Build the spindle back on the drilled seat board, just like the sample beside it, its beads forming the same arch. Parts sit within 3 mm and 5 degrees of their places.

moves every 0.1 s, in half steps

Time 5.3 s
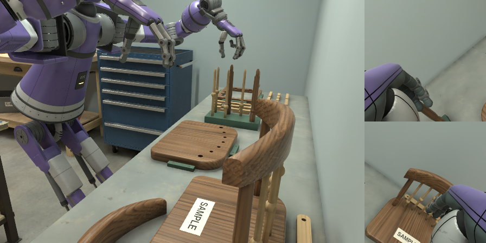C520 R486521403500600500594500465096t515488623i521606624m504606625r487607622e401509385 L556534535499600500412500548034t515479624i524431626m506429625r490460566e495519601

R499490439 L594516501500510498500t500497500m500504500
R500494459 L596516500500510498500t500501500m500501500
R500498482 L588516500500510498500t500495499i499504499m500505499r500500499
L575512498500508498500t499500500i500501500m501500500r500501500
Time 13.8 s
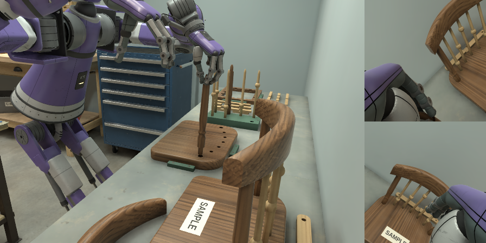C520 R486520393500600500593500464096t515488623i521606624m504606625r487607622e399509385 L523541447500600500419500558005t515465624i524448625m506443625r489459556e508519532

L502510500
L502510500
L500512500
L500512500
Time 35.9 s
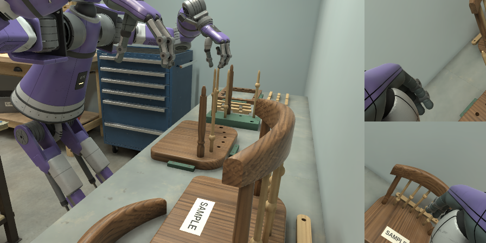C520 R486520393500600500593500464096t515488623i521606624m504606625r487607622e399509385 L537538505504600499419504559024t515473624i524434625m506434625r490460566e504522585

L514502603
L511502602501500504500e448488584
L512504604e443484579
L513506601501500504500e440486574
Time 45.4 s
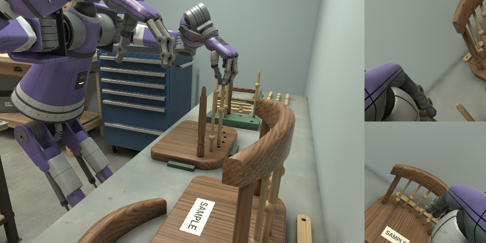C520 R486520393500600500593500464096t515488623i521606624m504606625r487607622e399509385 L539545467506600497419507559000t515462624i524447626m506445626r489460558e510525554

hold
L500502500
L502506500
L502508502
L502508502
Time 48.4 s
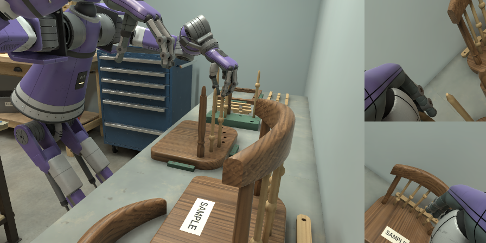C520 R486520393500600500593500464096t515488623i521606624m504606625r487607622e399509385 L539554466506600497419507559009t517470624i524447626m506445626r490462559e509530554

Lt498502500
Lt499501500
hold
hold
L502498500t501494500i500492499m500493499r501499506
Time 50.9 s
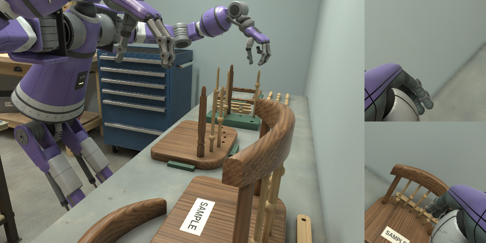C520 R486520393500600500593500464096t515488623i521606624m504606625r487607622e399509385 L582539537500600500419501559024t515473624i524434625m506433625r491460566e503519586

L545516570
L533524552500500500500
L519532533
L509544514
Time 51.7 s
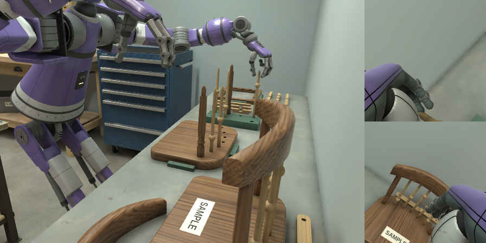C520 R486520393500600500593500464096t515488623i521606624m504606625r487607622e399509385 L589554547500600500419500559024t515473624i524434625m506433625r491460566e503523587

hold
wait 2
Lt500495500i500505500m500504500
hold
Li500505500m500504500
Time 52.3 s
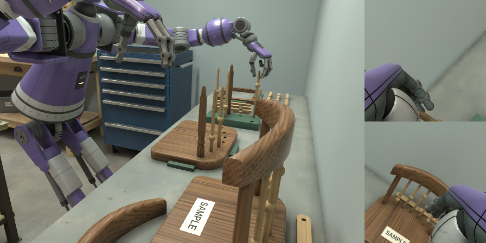C520 R486520393500600500593500464096t515488623i521606624m504606625r487607622e399509385 L588554547500600500419500559018t515469624i524437626m506436625r491460566e502523587

Lt500496500i500505500m500504500
Li500505500m500504500
Lt500497500i500506500m500504500
Lt500496500i500506500m500504500
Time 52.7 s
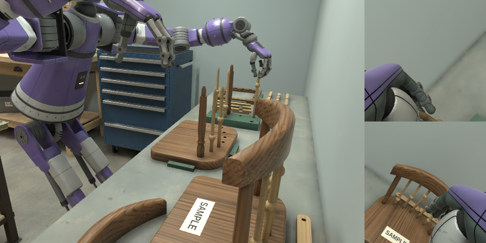C520 R486520393500600500593500464096t515488623i521606624m504606625r487607622e399509385 L588554547500600500419500559009t515465624i524443626m506441625r491460566e502523587

Li500506500m500504500
Lt500496500m500504500
Lt499500500m501500500
Lt500496499i499503499m500501499r500500499
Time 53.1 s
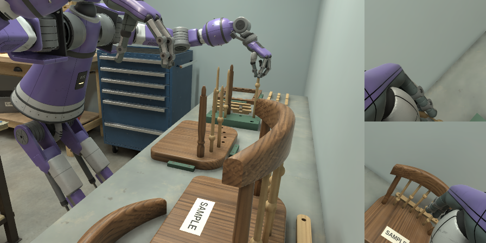C520 R486520393500600500593500464096t515488623i521606624m504606625r487607622e399509385 L588554547500600500419500559003t515463625i524448626m506444626r491460566e502523587

Lt500494498m500502499r500500497
L500492500t501493498i499503499m499504499
L500478500r500500497
L500464500m500504498r500500497
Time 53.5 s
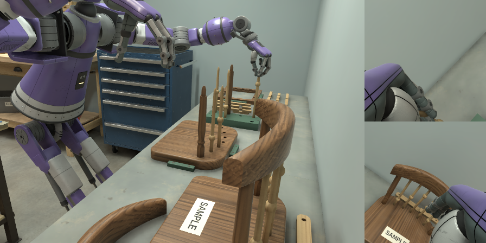C520 R486520393500600500593500464096t515488623i521606624m504606625r487607622e399509385 L588552548500600500419500559000t516462624i524450625m506444626r491459563e503522587

L500454498t500495498m500504498
L499458496r499500497
L496472491
L490486484
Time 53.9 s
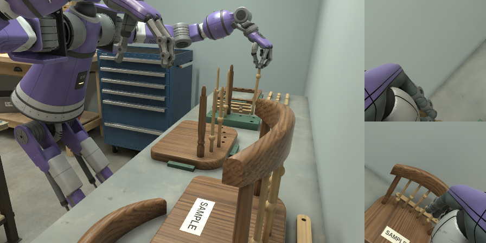C520 R486520393500600500593500464096t515488623i521606624m504606625r487607622e399509385 L588544547500600500419500559000t516461624i524450625m506444625r490459560e504519585

L487490478t499495498r500499499
L482494471
L475496460
L468496447t499496499
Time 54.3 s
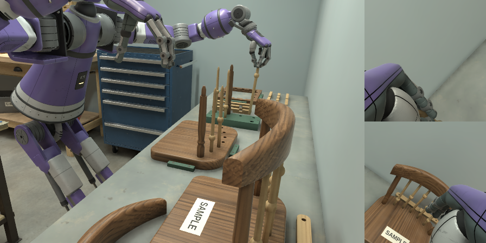C520 R486520393500600500593500464096t515488623i521606624m504606625r487607622e399509385 L584543540500600500419500559000t516461623i524450625m506444625r490458559e503519586

L460498435t499497500i500501500
L454500428r500500501e500506498
L451500420t499495499e504502491
L448498417
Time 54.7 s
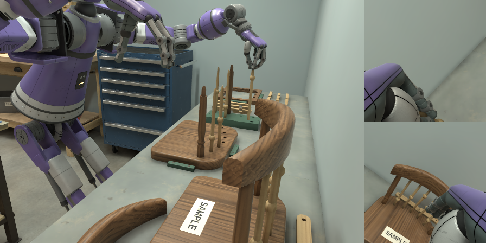C520 R486520393500600500593500464096t515488623i521606624m504606625r487607622e400509385 L576542527500600500419500559000t516462624i524450626m506444625r490458559e504521585

L445500412t499494498
L444500408r500500499
L441500406
L445500412m500504498
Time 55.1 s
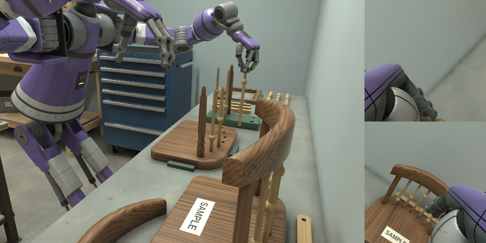C520 R486520393500600500593500464096t515488623i521606624m504606625r487607622e400509385 L563542505500600500419500559000t516461624i524450626m506444625r490458559e506522578

L447500415e513498454
L451500424e511494455
L455500430
L460502437t498496498
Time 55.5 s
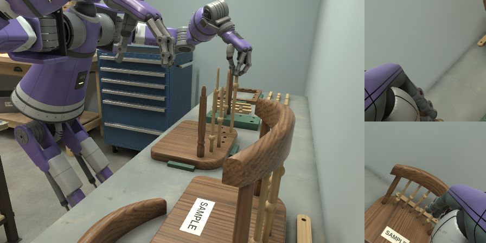C520 R486520393500600500593500464096t515488623i521606624m504606625r487607622e399508385 L552542487500600500419500559000t516461624i524450626m506444625r490458559e509522568

L468504447t498497499r500500501
L475504458
L484506473i500500499m500503499
L490508480t499496499r500500501
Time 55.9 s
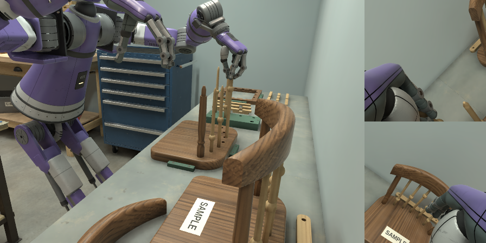C520 R486520393500600500593500464096t515488623i521606624m504606625r487607622e399509385 L547543478500600500419500559000t515462624i524451625m506444625r490458559e510523561

L493510487
L496510491
hold
Lt501495499i501496501m500504498
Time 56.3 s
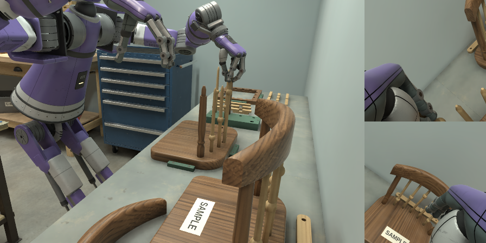C520 R486520393500600500593500464096t515488623i521606624m504606625r487607622e399509385 L545545476500600500419500559000t514462624i523453624m506444625r490458560e510524559

hold
hold
Li501497501m500503499r500501500
Lt500495498
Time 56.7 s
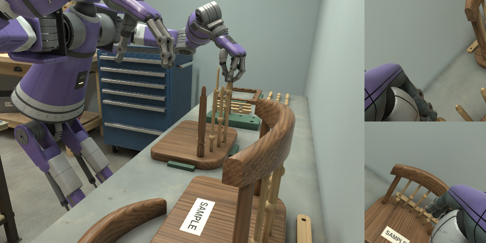C520 R486520393500600500593500464096t515488623i521606624m504606625r487607622e399509385 L545545476500600500419500559000t515462625i523452625m506444625r490459560e510524559

hold
Li500499500r500501500
Lt500496499
Lm500502499
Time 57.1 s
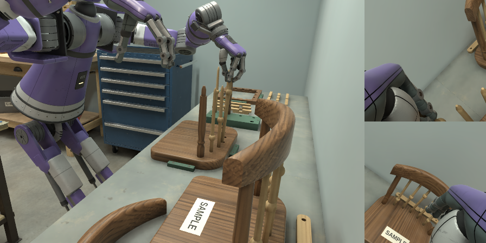C520 R486520393500600500593500464096t515488623i521606624m504606625r487607622e399509385 L545545476500600500419500559000t515462624i523453625m506444626r490460560e510524559

hold
hold
hold
L498500500502500498500
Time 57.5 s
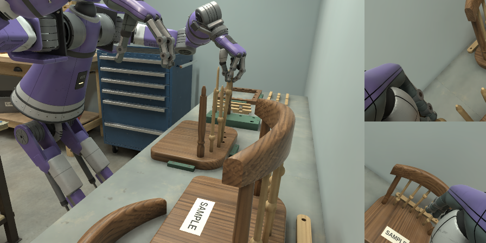C520 R486520393500600500593500464096t515488623i521606624m504606625r487607622e399509385 L545545476500600500419500559000t514462624i523454624m506443626r490460560e510524559

L496500501505500497500
L494500501507500494500
L494500501507500494500
L495500503505500495500
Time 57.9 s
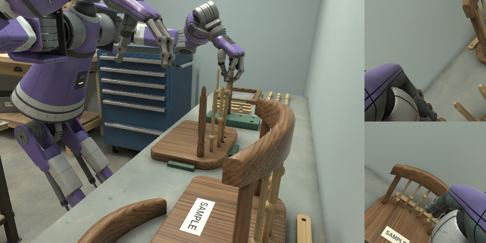C520 R486520393500600500593500464096t515488623i521606624m504606625r487607622e399509385 L544545476504600505419500559000t514462624i523454624m506443626r490460560e510523558

L496500501505500495500
L496500501507500494500
L496500501507500496500
L496500501504500497500
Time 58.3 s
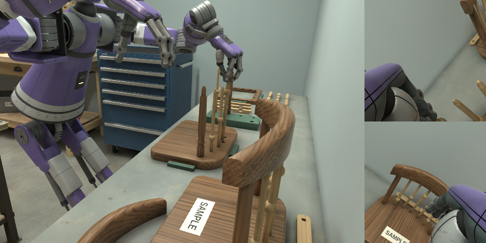C520 R486520393500600500593500464096t515488623i521606624m504606625r487607622e399509385 L544545477507599509419500559000t514462624i523454624m506443626r490460560e510522557

L498500500
hold
hold
hold
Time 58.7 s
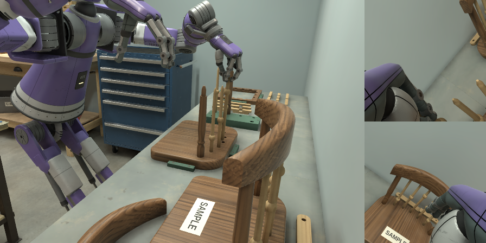C520 R486520393500600500593500464096t515488623i521606624m504606625r487607622e399509385 L543545477508599509419501559000t514462624i523454624m506443626r490460560e510522557

hold
hold
L502504502
L504508501
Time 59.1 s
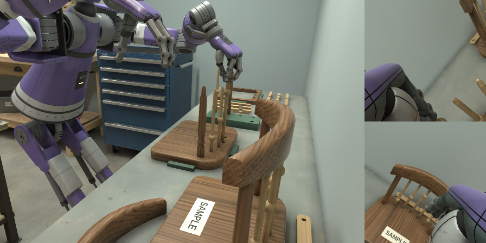C520 R486520393500600500593500464096t515488623i521606624m504606625r487607622e399509385 L544546477508599509419501559000t514462624i523454624m506443626r490460560e510522558

L506508501
L504508501
L502510502
L500512500
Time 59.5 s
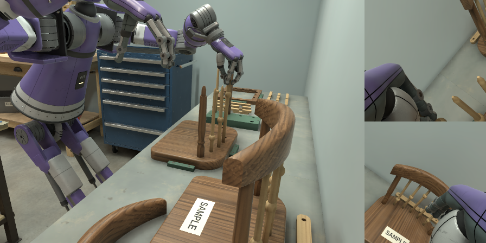C520 R486520393500600500593500464096t515488623i521606624m504606625r487607622e399509385 L545548477508599509419501559000t514462624i523454624m506443626r490460560e510523558

L500508500
hold
hold
hold
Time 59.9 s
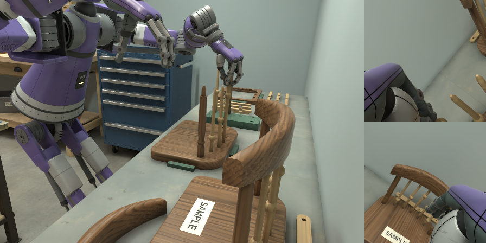C520 R486520393500600500593500464096t515488623i521606624m504606625r487607622e399509385 L545549477508599509419501559000t514462624i523454624m506443626r490460560e510524558

hold
hold
hold
L500506498i500501500r500502499
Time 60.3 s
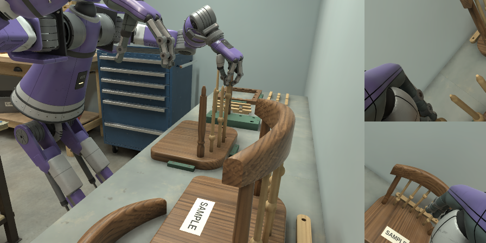C520 R486520393500600500593500464096t515488623i521606624m504606625r487607622e399509385 L545549477508599509419501559000t514462624i523454624m506443626r490460560e510524558

L497514496
L497520495e500504500
L497524496r500501500
L500518500
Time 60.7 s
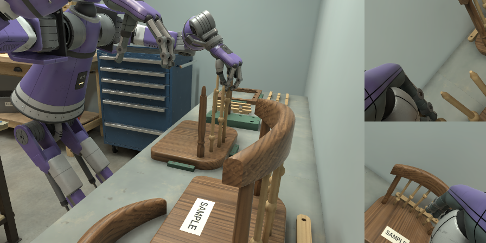C520 R486520393500600500593500464096t515488623i521606624m504606625r487607622e399509385 L544553476508599509419501559000t514461624i523454624m506443626r490462559e510525558

L500512500
hold
L500502500
hold
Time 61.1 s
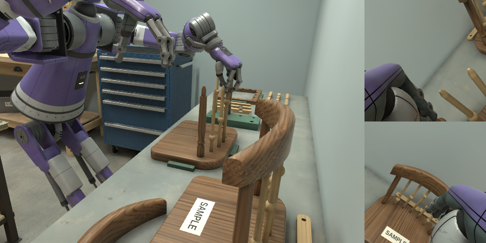C520 R486520393500600500593500464096t515488623i521606624m504606625r487607622e399509385 L544554476508599509419501559000t514461624i523454624m506443626r490463560e509526558

hold
Lt500503500m500501500r500501501
Lt501502499m500501500
Lt502502499i500499500m500501500
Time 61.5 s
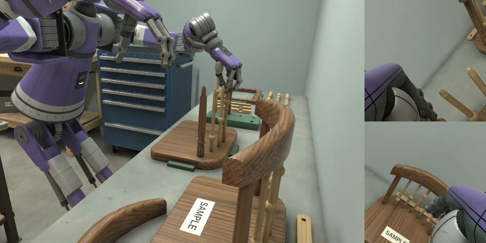C520 R486520393500600500593500464096t515488623i521606624m504606625r487607622e399509385 L544554476508599509419501559000t514463624i523455624m506443626r490463560e509526558

Lt501503500m500500499
Lt500506501
Lt499507501
Lt499506500i500501500m500500501
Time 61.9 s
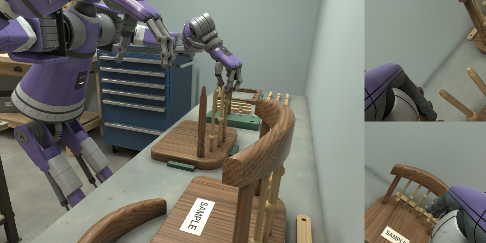C520 R486520393500600500593500464096t515488623i521606624m504606625r487607622e399509385 L544554476508599509419501559007t514470624i523454624m506443625r490464560e509526558

Lt499506500m500500501
Li500501500
hold
hold
L502498498t502496500i502483501m500494499r500496506
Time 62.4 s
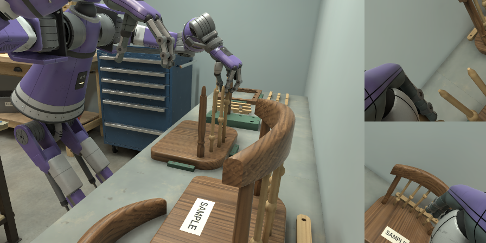C520 R486520393500600500593500464096t515488623i521606624m504606625r487607622e399509385 L544554476508599509419501559011t513474624i523454624m506443626r490464560e509526558

L504490497t502498500i502480502m500491499
L502454498i501482501
L500420502i499491500r500499501
L501428512
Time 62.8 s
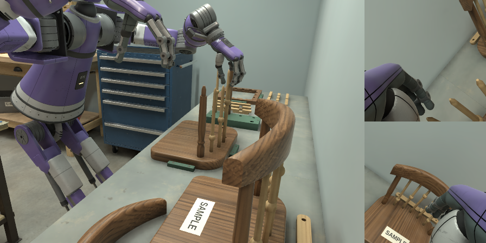C520 R486520393500600500593500464096t515488623i521606624m504606625r487607622e399509385 L545545476508599509419501559023t515472624i524435626m506434625r490460566e510522557

L499454527
L502476551498500502500
L505486573e494492567
L504492589496500503500
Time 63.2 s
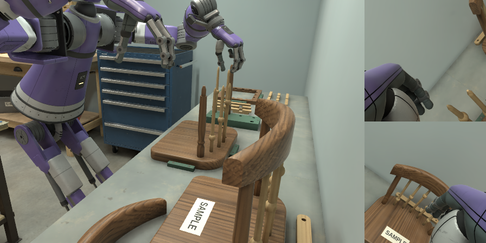C520 R486520393500600500593500464096t515488623i521606624m504606625r487607622e399509385 L545538484507599509419501559024t515472624i523434625m506434625r490460566e510519565

L502494598496500503500
L502498598497500505500
L504500597
L504502597498500502500
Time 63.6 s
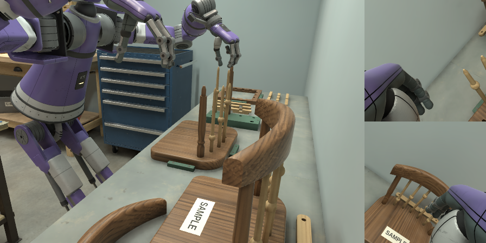C520 R486520393500600500593500464096t515488623i521606624m504606625r487607622e399509385 L545537507505600506419501559024t515472624i523434625m506434625r490460566e504520585

L505502599496500503500
L504502597497500505500
L504504595
L504504595498500502500e442484574
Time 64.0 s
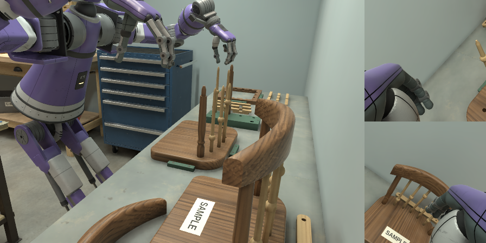C520 R486520393500600500593500464096t515488623i521606624m504606625r487607622e399509385 L546538529503600504419500559024t515472624i523434625m506434625r490460566e493520602

L504504597496500503500
L505504599496500503500
L504508597496500503500
L502512589
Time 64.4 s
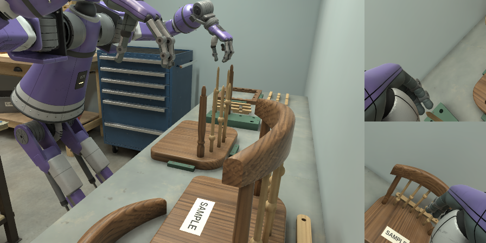C520 R486520393500600500593500464096t515488623i521606624m504606625r487607622e399508385 L546539550502600501419501559024t515472624i523434625m506434625r490460566e479516616

L503516581498498502500
L503524561
L501532535498500502500
L501544516
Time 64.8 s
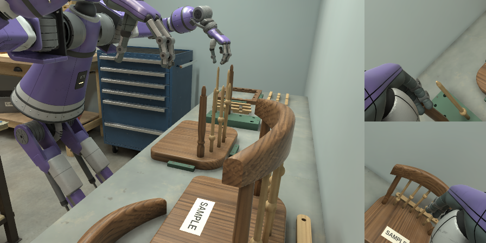C520 R486520393500600500593500464096t515488623i521606624m504606625r487607622e399508385 L546544563500600500419500559024t515472624i523434625m506434625r490460566e470513622

L501550506
L500546500
L500536500
L500520498
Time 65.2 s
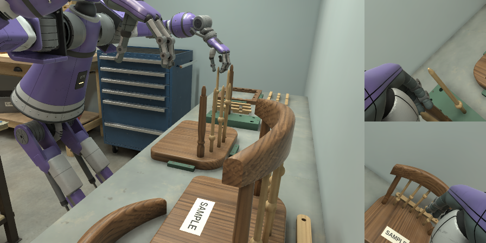C520 R486520393500600500593500464096t515488623i521606624m504606625r487607622e399508385 L547554564500600500419500559024t515472624i523434625m506434625r490460566e468513623

L500506498
hold
hold
Lt500495500i500505500m500505500
hold
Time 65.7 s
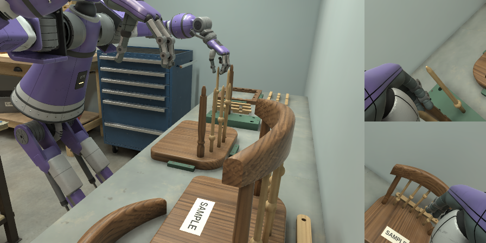C520 R486520393500600500593500464096t515488623i521606624m504606625r487607622e399508385 L547554564500600500419500559019t515470624i523436626m506436625r490460566e468513623

Lt500495500i500505500m500505500
Lt500496500i500505500m500505500
Lt500496500i500505500m500505500
Lt500496500i500505500m500505500
